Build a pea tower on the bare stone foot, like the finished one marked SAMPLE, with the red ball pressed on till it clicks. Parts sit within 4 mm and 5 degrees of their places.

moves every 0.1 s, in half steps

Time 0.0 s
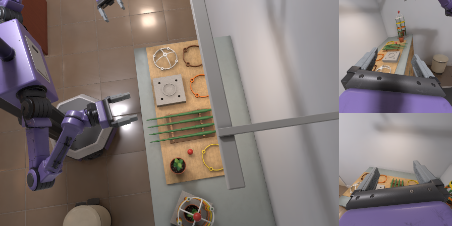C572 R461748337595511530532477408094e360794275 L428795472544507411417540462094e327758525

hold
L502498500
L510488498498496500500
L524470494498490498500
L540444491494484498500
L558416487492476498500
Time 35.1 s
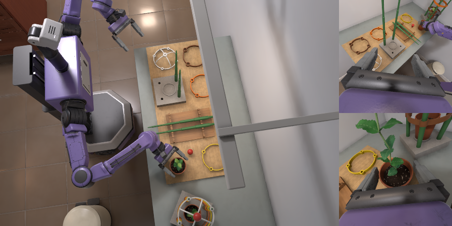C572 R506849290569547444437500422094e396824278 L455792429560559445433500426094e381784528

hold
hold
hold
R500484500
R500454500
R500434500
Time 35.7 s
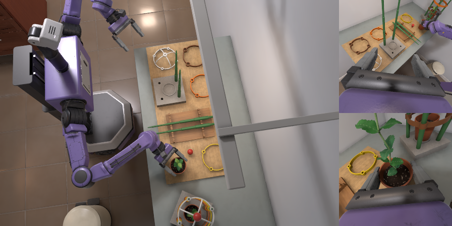C572 R506847290568547444437500422080e396824278 L455792429560559446433500426094e381784528

R500430502
R498446502
R500466500500500500500
hold
hold
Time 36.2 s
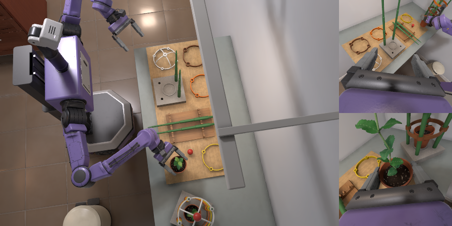C572 R506838290568547444437500422080e396822278 L455792429560559445433500426094e381784528

R500498500
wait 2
R495476539500484500500
R488454578500468500500
R479436620500456500500
R469434643500454498500
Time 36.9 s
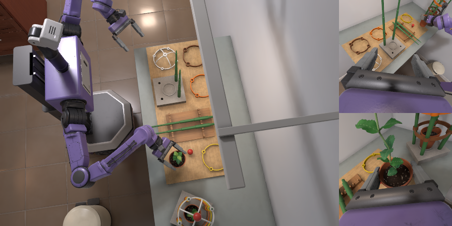C572 R504833298575547453447500415080e395822278 L455792429560559446433500426094e381784528

R465440656500460498500
R460450662500466500500
R458460664500472500500
R454470667500476500500
R454476669500480500500e561418539
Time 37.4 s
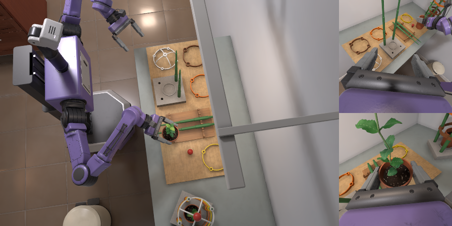C572 R497824329584547471467500405080e400814280 L455792429560559446433500426094e381784528

R454482669500480500500
R459490670500480500500
R463496672500478500500
R469504675500476500500
R476512676500472500500
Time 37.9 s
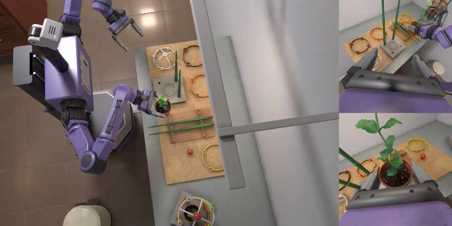C572 R489821361587546482480500402080e414797292 L455792429560559446433500426094e381784528

R491524672500462502500
R508536664500452502500
R528550642502442502500
R543560616502438500500
R544564579502444500500
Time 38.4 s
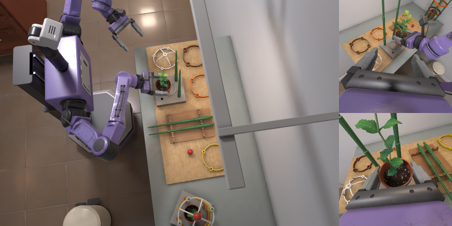C572 R491828392588547509510499401080e427794305 L455792429560559446433500426094e381784528

R540562547502456500500
R525550523502472500500
R515536510
R506522503
R502512502500498500500
